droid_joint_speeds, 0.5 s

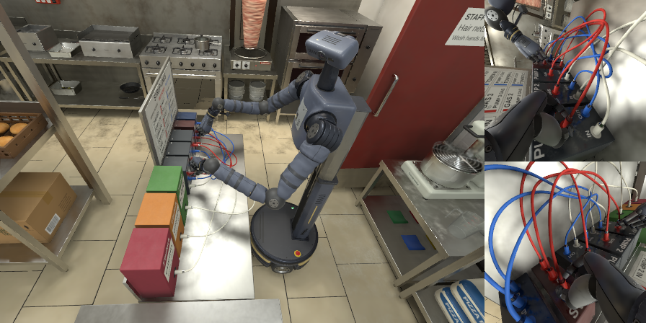R joints 35 24 -28 84 39 -70 -97, 659 -208 136, 71 -29 -64, -10 86 -50, 7, tips 18 34 123, 15 67 125, 6 45 63, -10 43 55, -22 42 51. L joints 24 19 -20 90 48 -60 -80, 623 137 121, 62 6 -78, -11 99 0, 7, tips 16 -34 123, 15 -67 126, 6 -45 62, -10 -43 56, -22 -42 51. Torso joints 832. Base. Camera 366 924 1002, 1 -72 -70, -100 -7 6

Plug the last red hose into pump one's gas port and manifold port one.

[-0.21, 0.20, 0.12, 0.59, 0.04, -0.27, 0.20, 0.69, -0.003, -0.028, 0.002, 0.000, 0.017, 0.000, 0.000, -0.003, 0.021, 0.000, -0.007, 0.015, -0.001, -0.004, 0.010, -0.23, 0.10, 0.08, 0.59, -0.10, -0.24, 0.29, 0.69, -0.002, 0.028, 0.002, 0.000, -0.016, 0.000, 0.000, 0.004, 0.020, 0.000, 0.003, 0.015, 0.002, 0.004, 0.012, 0.000, -0.001, 0.000, -0.001]
